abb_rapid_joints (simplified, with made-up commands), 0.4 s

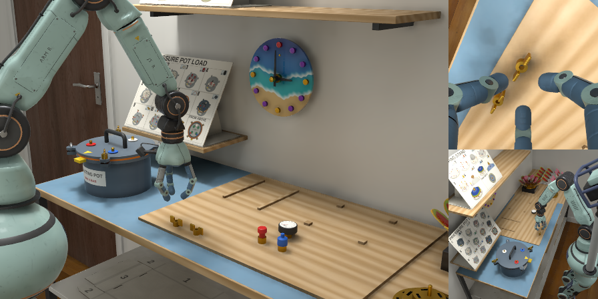R joints 20 26 121 4 28 -25, 383 -142 103, -1 0 -100, 100 4 -1, 35, tips 0 -26 146, 22 13 146, -22 13 146. Torso joints 313. Base. Camera -556 -1195 658, 70 65 -29, 68 -74 0
MoveAbsJ [19.9,26.4,121.3,3.5,28.0,-25.2], v10, fine, tool0;
g_MoveTo 35.2;
Set_thumb [0.0,-25.6,146.3];
Set_index [22.3,13.0,146.3];
Set_middle [-22.1,12.7,146.1];
Set_torso [313.1];
Set_base [0.0,0.0,0.0];

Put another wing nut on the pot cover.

MoveAbsJ [20.3,31.9,121.1,3.5,22.4,-23.1], v100, fine, tool0;
g_MoveTo 35.6;
Set_thumb [0.0,-25.7,146.3];
Set_index [22.5,13.2,146.4];
Set_middle [-23.1,13.2,145.4];
Set_base [0.1,0.1,0.0];
